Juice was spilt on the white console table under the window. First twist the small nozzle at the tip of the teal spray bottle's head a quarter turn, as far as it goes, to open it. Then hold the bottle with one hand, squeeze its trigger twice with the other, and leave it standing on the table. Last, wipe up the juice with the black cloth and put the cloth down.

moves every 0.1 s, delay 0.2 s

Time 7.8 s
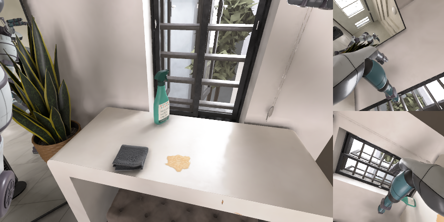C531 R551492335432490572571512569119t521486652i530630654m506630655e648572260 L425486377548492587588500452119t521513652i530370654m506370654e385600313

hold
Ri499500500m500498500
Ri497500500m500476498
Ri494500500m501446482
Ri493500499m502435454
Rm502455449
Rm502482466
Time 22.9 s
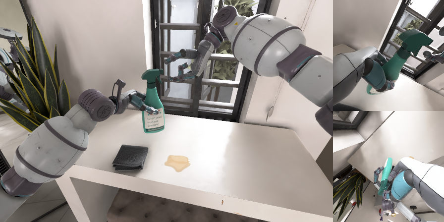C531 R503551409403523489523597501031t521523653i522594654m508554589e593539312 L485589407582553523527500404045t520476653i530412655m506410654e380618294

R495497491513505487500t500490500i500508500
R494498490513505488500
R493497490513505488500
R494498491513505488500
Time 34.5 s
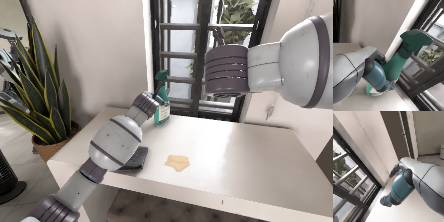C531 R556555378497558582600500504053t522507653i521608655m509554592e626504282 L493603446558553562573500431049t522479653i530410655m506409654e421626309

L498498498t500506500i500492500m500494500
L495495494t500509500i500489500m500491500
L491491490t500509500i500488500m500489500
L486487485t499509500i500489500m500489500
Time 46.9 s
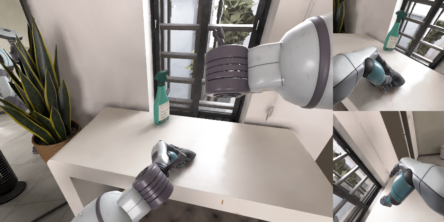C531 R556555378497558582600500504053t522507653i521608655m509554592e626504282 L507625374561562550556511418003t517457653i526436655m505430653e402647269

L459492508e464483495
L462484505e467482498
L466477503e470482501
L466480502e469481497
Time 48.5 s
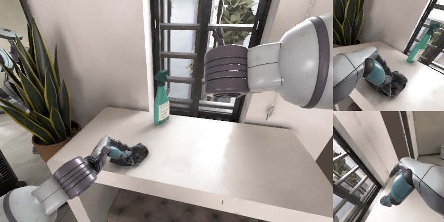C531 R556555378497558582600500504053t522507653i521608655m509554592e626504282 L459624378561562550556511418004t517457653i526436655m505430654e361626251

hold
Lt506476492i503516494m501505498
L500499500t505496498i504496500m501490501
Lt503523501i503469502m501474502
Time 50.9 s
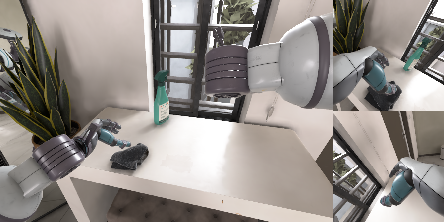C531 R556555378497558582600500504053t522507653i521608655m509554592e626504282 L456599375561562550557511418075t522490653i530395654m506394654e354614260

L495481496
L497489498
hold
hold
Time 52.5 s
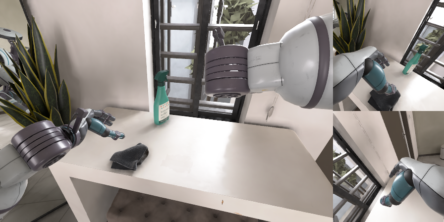C531 R556555378497558582600500504053t522507653i521608655m509554592e626504282 L453591373560562550556511418075t522490653i530395654m506394654e351609261

hold
hold
hold
hold
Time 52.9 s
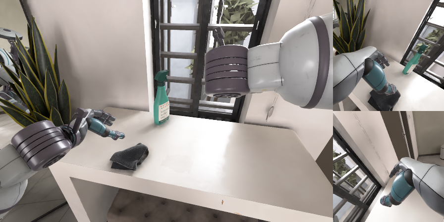C531 R556555378497558582600500504053t522507653i521608655m509554592e626504282 L453591373560562550556511418075t522490653i530395654m506394654e351609261

done
